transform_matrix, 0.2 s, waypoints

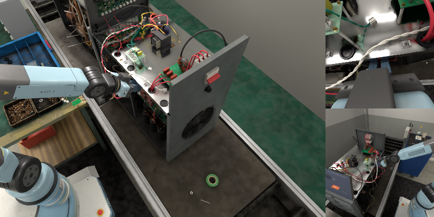R 715 41 436, 72 10 -69, 15 -99 1, 12. Camera 514 -516 1184, 27 46 -84, 86 -51 -1
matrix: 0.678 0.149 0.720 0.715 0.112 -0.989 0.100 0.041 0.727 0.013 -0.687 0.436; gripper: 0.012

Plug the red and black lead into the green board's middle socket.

matrix: 0.672 0.149 0.725 0.717 0.114 -0.989 0.097 0.042 0.732 0.017 -0.681 0.435; gripper: 0.000
